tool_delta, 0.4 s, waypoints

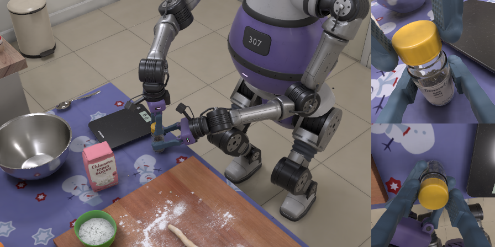R -120 1082 1222, 0 100 0, -28 0 96, 35. L -122 1144 1222, -94 34 -1, -1 0 100, 37. Camera 1184, -2 66 75, 100 3 0

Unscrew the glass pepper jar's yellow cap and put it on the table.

R500501497500500434489 L499499500500500500488
